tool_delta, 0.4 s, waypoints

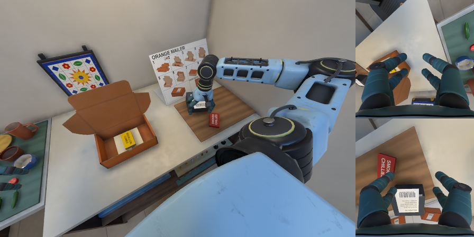R 108 453 413, -1 100 0, -99 -1 -11, 80, tips 19 -48 131, 19 48 131, -19 48 131, -19 -48 131. L -467 378 77, 20 97 17, -98 20 2, 30, tips 19 23 131, 19 -23 131, -19 -23 131, -19 23 131. Base. Head -40 52. Camera 579, 0 79 61, 100 0 0

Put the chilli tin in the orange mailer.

R514403534501501536501t500500500i500500500m500500500r500500500 L500500500500500500499t500500500i500500500m500500500r500500500 B500500500
